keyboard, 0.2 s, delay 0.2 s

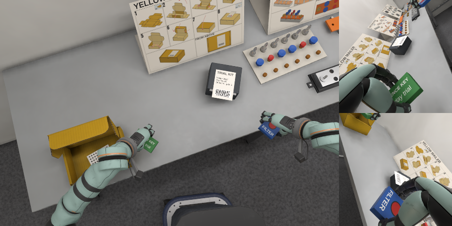R 335 932 217, -3 100 3, -72 -5 69, 51, tips 13 8 105, 17 71 105, 4 72 105. L -83 929 171, 3 100 4, -55 5 -83, 40, tips 13 -13 104, 18 -66 106, 3 -66 105. Base. Camera 1932, 0 96 28, 100 0 0

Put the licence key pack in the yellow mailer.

R> x15 L> x15 B -8 56 2.3
